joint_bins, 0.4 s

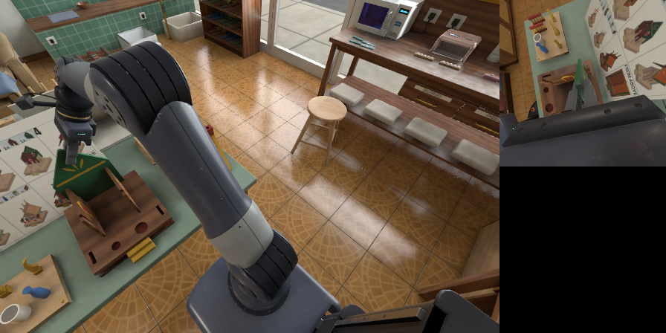R joints -5 40 61 36 77 -92, 597 180 235, 1 58 -82, 100 -2 0, 8. Torso joints 466. Base. Camera -5 101 684, 43 -43 -79, -70 -71 0

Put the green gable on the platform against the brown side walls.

128 131 135 129 119 122 0 128 128 128 128
